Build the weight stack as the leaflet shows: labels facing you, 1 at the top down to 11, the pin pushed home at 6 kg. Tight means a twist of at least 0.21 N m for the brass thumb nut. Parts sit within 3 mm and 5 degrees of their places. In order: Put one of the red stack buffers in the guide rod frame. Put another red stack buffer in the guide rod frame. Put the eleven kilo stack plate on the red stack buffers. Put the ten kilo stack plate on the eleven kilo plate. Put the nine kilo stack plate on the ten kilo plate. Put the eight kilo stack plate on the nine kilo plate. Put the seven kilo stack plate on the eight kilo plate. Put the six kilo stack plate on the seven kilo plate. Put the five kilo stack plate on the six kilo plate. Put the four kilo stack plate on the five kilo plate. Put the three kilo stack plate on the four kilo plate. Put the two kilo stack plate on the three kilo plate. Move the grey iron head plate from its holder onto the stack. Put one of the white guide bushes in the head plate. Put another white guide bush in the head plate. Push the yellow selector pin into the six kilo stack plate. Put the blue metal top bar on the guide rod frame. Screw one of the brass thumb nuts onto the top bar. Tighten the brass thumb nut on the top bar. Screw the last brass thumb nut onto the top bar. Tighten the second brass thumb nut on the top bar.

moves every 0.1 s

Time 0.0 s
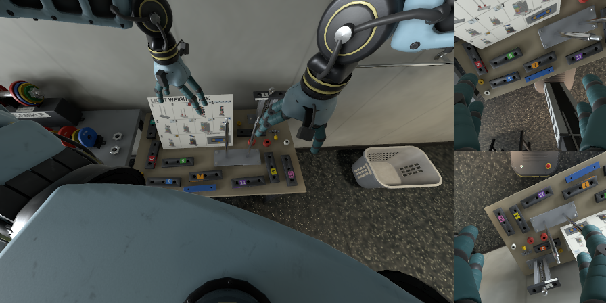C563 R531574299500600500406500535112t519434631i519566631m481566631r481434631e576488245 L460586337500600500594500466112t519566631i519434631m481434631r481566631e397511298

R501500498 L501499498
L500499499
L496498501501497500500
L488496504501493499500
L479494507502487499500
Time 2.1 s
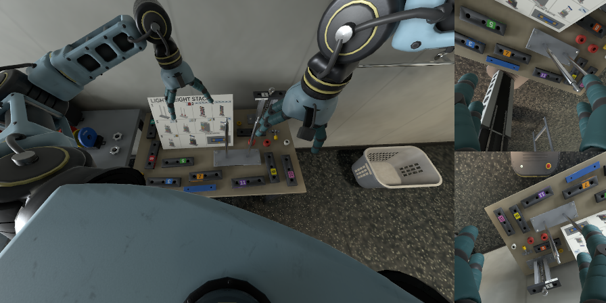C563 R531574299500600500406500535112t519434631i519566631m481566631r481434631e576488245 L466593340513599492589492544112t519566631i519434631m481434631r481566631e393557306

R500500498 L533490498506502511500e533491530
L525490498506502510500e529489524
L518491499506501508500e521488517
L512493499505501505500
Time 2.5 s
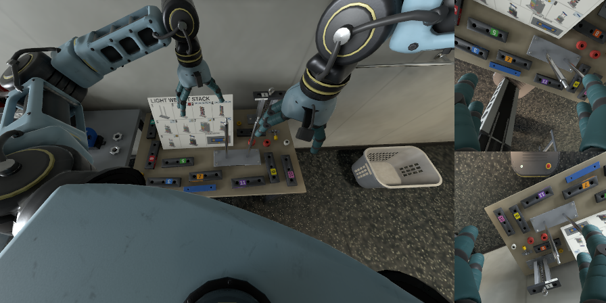C563 R531574299500600500406500535112t519434631i519566631m481566631r481434631e576488245 L474590340502600498591499542112t519566631i519434631m481434631r481566631e402553315

L507496499503500503500
hold
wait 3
L500499498
hold
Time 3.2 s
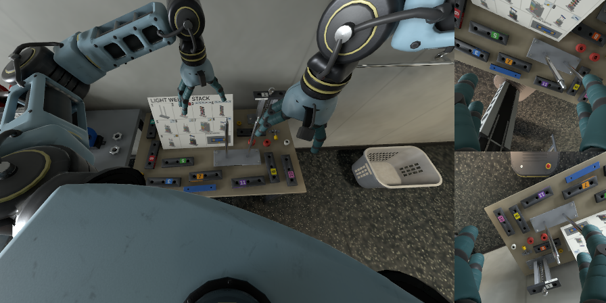C563 R531574299500600500406500535112t519434631i519566631m481566631r481434631e576488245 L475589340500600500591500542112t519566631i519434631m481434631r481566631e405552316

L501498497
hold
hold
hold
R509506502498505503500t500507500i500493500m500493500r500507500 L497508502
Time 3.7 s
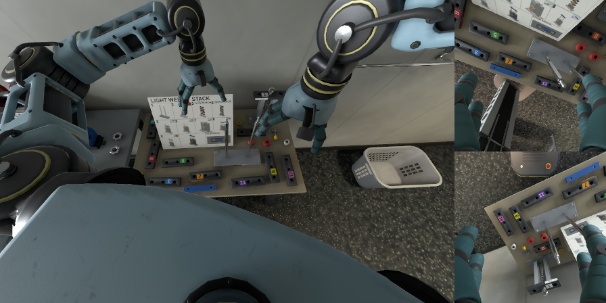C563 R531574299500600500406500535112t519434631i519566631m481566631r481434631e576488245 L475589340500600500591500542112t519566631i519434631m481434631r481566631e405552316

R519513506494512507500t500512500i500488500m500488500r500512500 L492518507
R534525513490523512500t500511500 L484533515
R546535519488531515500t500511499i500489499m500489499r500511499 L477545521499500500500
R555544523488537517500t500511500i500489500m500489500r500511500 L470554524
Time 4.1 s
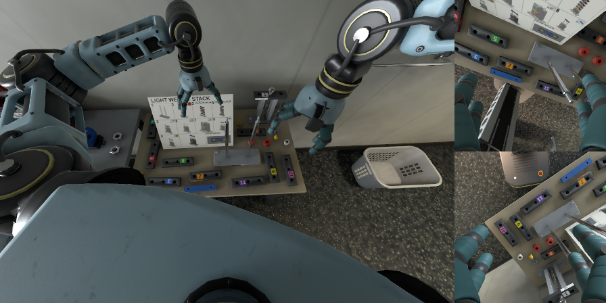C563 R539581303488599492416494554091t519447631i519554631m481554631r481446631e584494249 L471598344500600499591500542112t519566631i519434631m481434631r481566631e402554314

R559549524489540518500t500511500i500489500m500489500r500511500 L463559524
R560552524491541518500t500512500i500488500m500488500r500512500e545548508 L458560522
R559553523492542517500t500510500i500489500m500489500r500511500e546554503 L455559519
R559554522494542516500t500508500i500488500m500488500r500512500e543558499 L454557516502500500500
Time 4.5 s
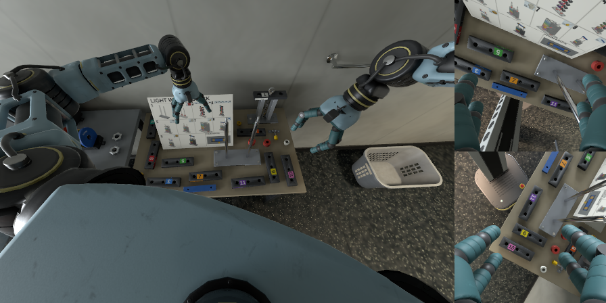C563 R557597311463592491450488586064t519461631i519541631m481541631r481459631e598509251 L458618352500600498591501542112t519566631i519434631m481434631r481566631e395558308

R558555522495542516500t500503500i500497500m500497500r500503500e541564493 L456554513
R558556523497541515500t500509498i500487498m500487498r500513498e536567488 L464546509502500500500
R558557523498542514500t500499500i500500499m500500499r500499500e528564489 L475536505
R557557522500542514500t500498500i500501500m500501500r500499500 L486521502
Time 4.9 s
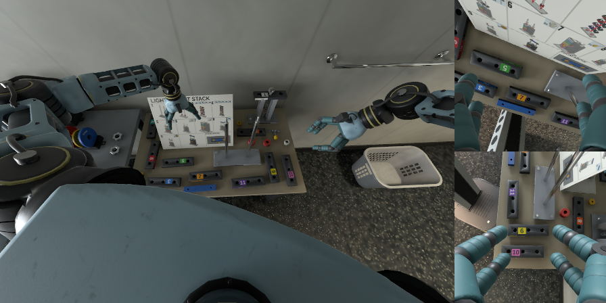C563 R575615319446584508497489599047t519468630i519531631m481531631r481469631e611530249 L445634356500600499591500542112t519566631i519434631m481434631r481566631e392560304

R556557522501543513500t500496501 L494510500
R554557522502544513500
R553557523503546513500 L500500498501500500500
R551557523505548513500
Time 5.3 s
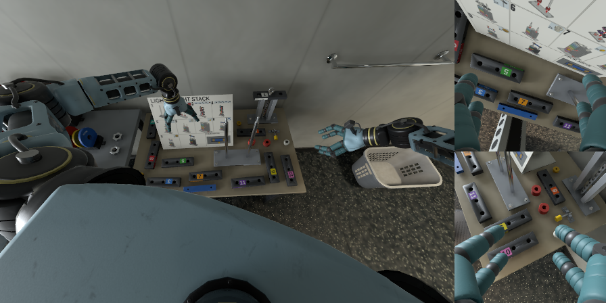C563 R593634328444575535545493589056t519464631i519536631m481536631r481464631e614548247 L444637356500600500591500542112t519566631i519434631m481434631r481566631e391560304

R549555522507550513500 L500499499
R544551520509551512500
R538545516510550511500
R528534511510544508500
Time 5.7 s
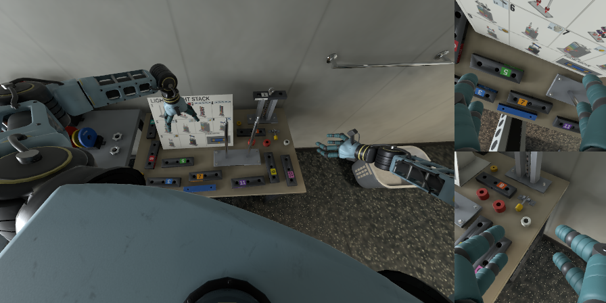C563 R608651336462564567586497551056t519464631i519536631m481536631r481464631e612565243 L444637356500600500591500542112t519566631i519434631m481434631r481566631e391560304

R520524507509537506500
R512514504508530504500
R506509503507524502500
R503504502507519501500
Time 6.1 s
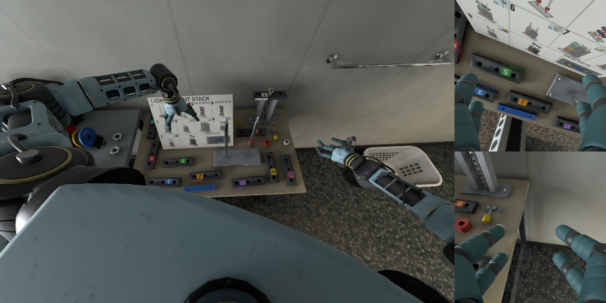C563 R614659338487556582599500516056t519464631i519536631m481536631r481464631e610577236 L444637356500600500591500542112t519566631i519434631m481434631r481566631e391560304

R502501501506515501500
R501500500505511500500
R501499500503508500500
R501499499502505500500
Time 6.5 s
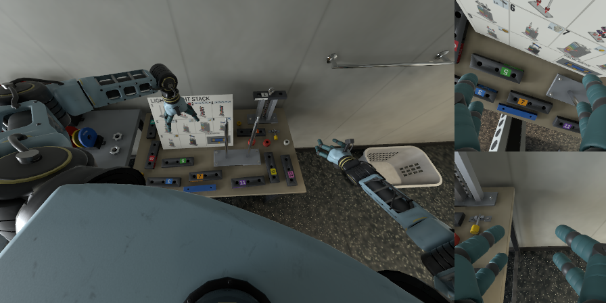C563 R614659339498551586600500502056t519464631i519536631m481536631r481464631e606586230 L444637356500600500591500542112t519566631i519434631m481434631r481566631e391560304

hold
hold
hold
hold
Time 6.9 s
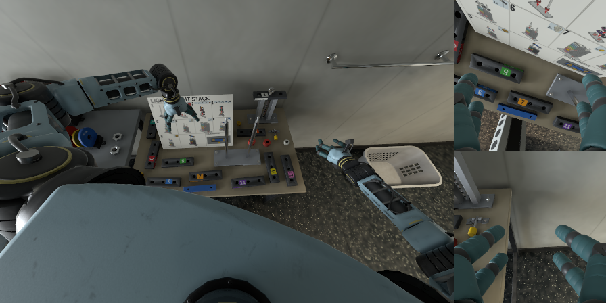C563 R615659339500550586600500500056t519464631i519536631m481536631r481464631e606587228 L444637356500600500591500542112t519566631i519434631m481434631r481566631e391560304

hold
hold
R499498499 L499499499
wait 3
B500500501
B498501509
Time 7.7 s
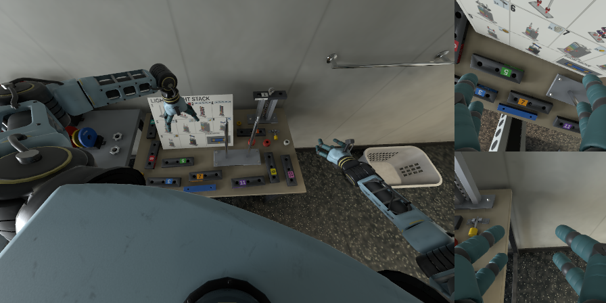C563 R615659339500550586600500500056t519464631i519536631m481536631r481464631e606587228 L444637357500600500591500542112t519566631i519434631m481434631r481566631e391560304

B494501524
B490502541
B486503555
R497498497 B484504564
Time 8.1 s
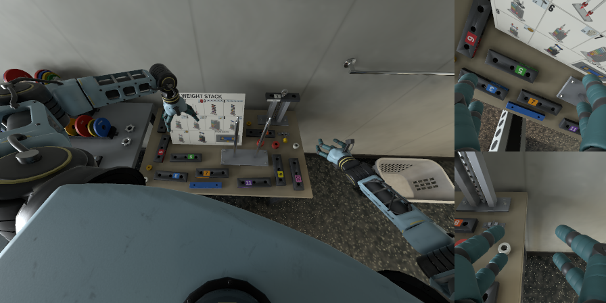C564 R614659338500550586600500500056t519464631i519536631m481536631r481464631e605587228 L443637356500600500591500542112t519566631i519434631m481434631r481566631e390560303

L498500499 B482503570
B483503570
B484503566
B486503556
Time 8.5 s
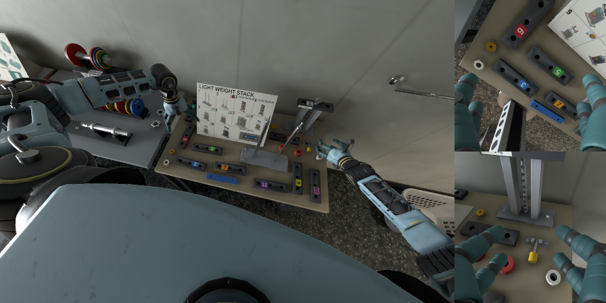C563 R615659339500550586600500500056t519464631i519536631m481536631r481464631e606587228 L444637357500600500591499542112t519566631i519434631m481434631r481566631e392560304

B489502543
B494501526
hold
hold
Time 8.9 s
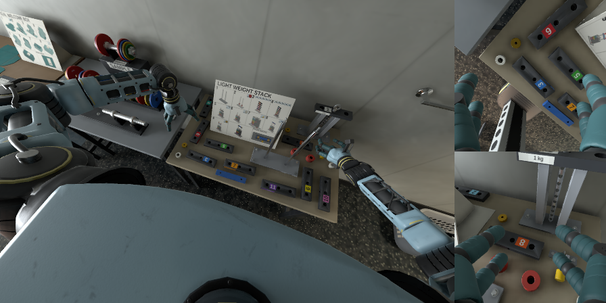C563 R615658339500550586600500500056t519464631i519536631m481536631r481464631e606588229 L444637357501600500591499542112t519566631i519434631m481434631r481566631e392560305

hold
hold
hold
hold
